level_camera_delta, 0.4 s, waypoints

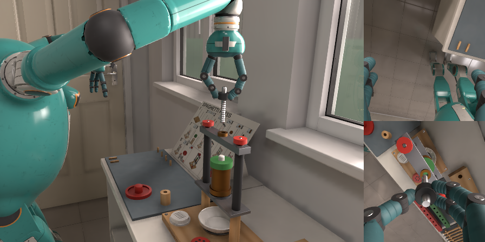R 103 126 725, 0 100 -1, 99 0 -12, 19, tips 0 -19 145, 12 17 146, -12 18 147. L -374 234 1345, 0 100 0, 57 0 -82, 126, tips 0 75 145, 12 -74 147, -12 -74 147. Base. Camera 521, 0 27 96, 100 -1 0

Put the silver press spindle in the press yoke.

R502504499499500500485t500528486i500478490m500475489 L500500500 B500500500
